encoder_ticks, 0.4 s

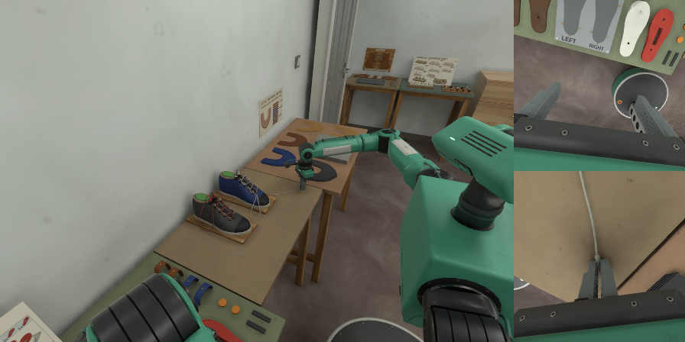R joints 81 72 -89 98 86 -82 -16, 553 -481 14, 1 1 -100, 66 -75 0, 6. L joints 164 71 -138 94 112 -112 19, 455 532 368, 0 0 -100, 0 -100 0, 110. Torso joints 535. Base. Camera 314 599 817, 35 -76 -54, -91 -41 -2
2970,2869,1031,3159,3032,1118,1868,6,3918,2850,474,3123,3326,774,2259,110,535,0,0,2048

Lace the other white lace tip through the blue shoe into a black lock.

2969,2869,1031,3159,3032,1117,1871,17,3918,2850,474,3123,3326,774,2259,110,535,0,0,2048
